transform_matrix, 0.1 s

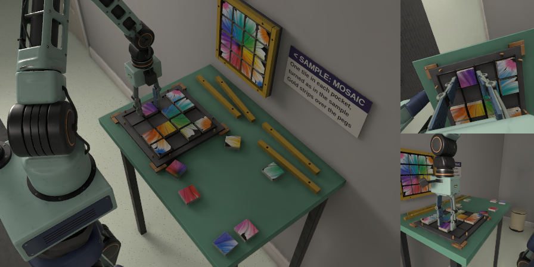R 399 269 39, 0 1 -100, 100 0 0, 54. Base. Camera -58 -628 1035, 39 53 -75, 80 -60 0
matrix: 0.001 1.000 -0.002 0.399 1.000 -0.001 0.007 0.269 0.007 -0.002 -1.000 0.039; gripper: 0.054
base: 0.000 0.000 0.000

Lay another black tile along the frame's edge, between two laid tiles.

matrix: 0.000 1.000 -0.002 0.399 1.000 0.000 0.007 0.269 0.007 -0.002 -1.000 0.041; gripper: 0.061
